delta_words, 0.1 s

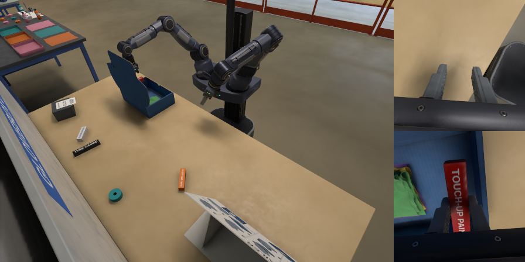R -454 757 1258, 0 100 1, -64 -1 77, 25. L -9 736 985, -44 88 15, 32 0 95, 36. Base. Camera 1675, -4 70 71, 100 6 0

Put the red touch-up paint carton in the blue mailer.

R right 5 down 39 near 10 ccw 4 close 9 L right 0 B500500500
